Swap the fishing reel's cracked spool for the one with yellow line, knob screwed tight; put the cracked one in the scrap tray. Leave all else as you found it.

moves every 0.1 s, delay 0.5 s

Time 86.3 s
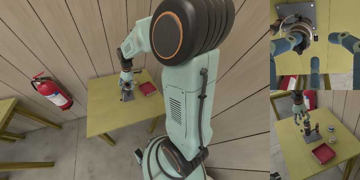C551 R483624360500600499473499404051t500467646i529517647m471517647e520514296

hold
hold
hold
R506500507t500512500i489494500m511494500
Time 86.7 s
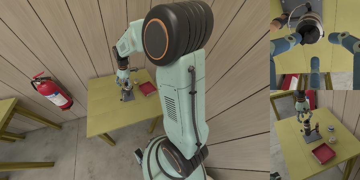C551 R476624363500600499473499404052t500466647i529517647m471517647e516517300

R511501513500499500500
R512501510t500513500i489494500m511494500
R510501504t500513500i489493500m511493500
Ri491495500m509495500
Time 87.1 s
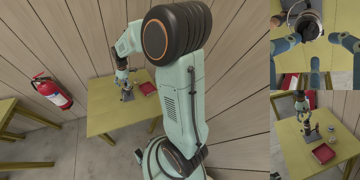C551 R475624362500600500473500404052t500466647i529517647m471517647e516517299

Rt500509496i489493494m511493494
Rt500520487i475484481m524486482
Rt500530478i465478467m535480468
Rt500527483i468480474m531483475
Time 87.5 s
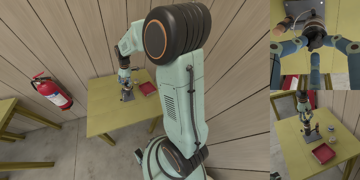C551 R480625366500600499474499403024t500480647i518511647m482510647e517518301

R501500500m531483474
hold
R500499500
R500495500t500528482i467479471m533482472
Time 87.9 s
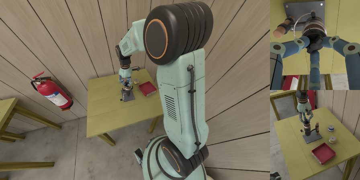C551 R480625366500600500474500403022t500480647i516511647m484508647e517518301

R501489499t500530481i465479470m534481471
R502482496
R504479490
R510484475
R516493459
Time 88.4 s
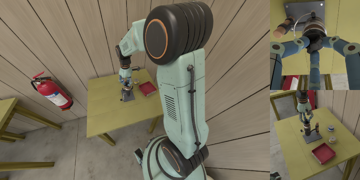C551 R480625366500600499474500403022t500480647i516511647m484509647e517518301

R518499452t500531480i464478467m535480468
R519503451
R517513456
R514526464
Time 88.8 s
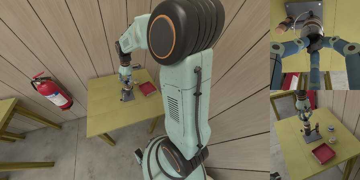C551 R482617363500600500474500403022t500481647i516511647m484509647e521513294

R509539477
R504548489
R501553496
R499553499
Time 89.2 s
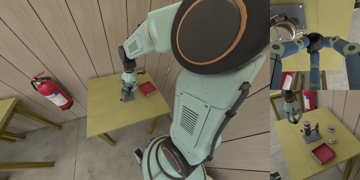C551 R490617342500600500474500403022t500481647i516511647m484509647e529507279

R499552500
R500551500500501501500
R500547500
R500542500
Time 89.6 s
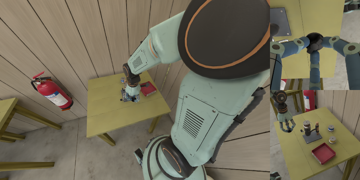C551 R493632334500600500474500403022t500481647i516511647m484509647e526508282

R500531500501500500500
R500518500
R500509499
hold
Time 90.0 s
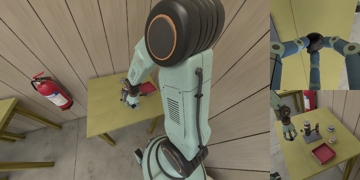C551 R493658333500600499473499404022t500481647i516511647m484509647e514519302

hold
hold
R500501500
R500503500
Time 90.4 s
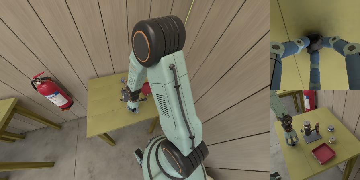C551 R493669333500600499473499404022t500481647i516511647m484509647e510525309

R500500500
hold
hold
hold
hold
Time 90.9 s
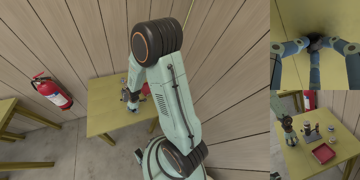C551 R493670333500600500473500404022t500481647i516511647m484508647e509526309

hold
R500499501i464478468
Rt500525485i470481475m530484476
Rt500505495i490493491m509495492
R500498500t500485500i512506499m487508499
R500490500t500480500i518510500m481512500
R500480499t500478501i521512501m477514502
R500465499t500489500i512507501m487508501
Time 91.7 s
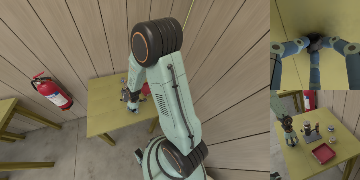C551 R493670333500600500473500404022t500481647i516511647m484508647e510525309

R501454500t500497500i504502500m496502500
R501448500t500501500
R500444500
R499445500
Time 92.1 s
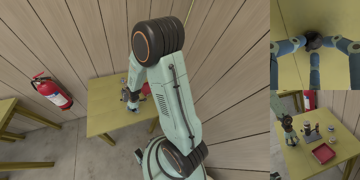C551 R493668333500600500473500404040t500470646i523514645m477513645e511524308

R499445502
R497447509
R493452518
R488464533
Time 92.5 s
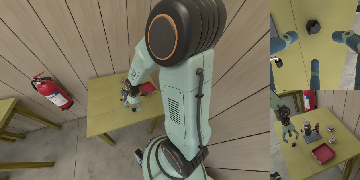C551 R493647333499600500473500404065t500459646i535520646m465520646e522511289

R484478544
R481490551
R481500552
R484513545
